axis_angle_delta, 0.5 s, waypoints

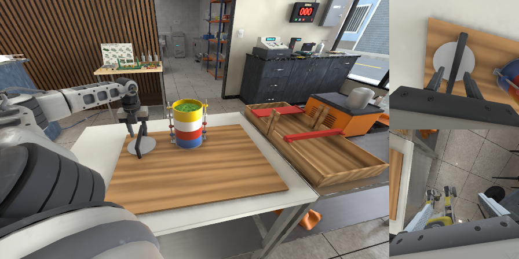R 313 -255 386, 0 0 -100, 0 -100 0, 110. L 307 605 83, 0 0 -100, 81 -59 0, 46. Base. Head 44 35. Camera 103 62 473, 59 57 -57, 70 -71 0

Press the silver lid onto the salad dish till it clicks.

right position: 0.0 0.0 0.0
left position: 0.0 0.1 -5.3; rotation: 0.46 -0.84 -0.27 0.1
base: 0.0 0.0 0.0
head: -0.1 0.0
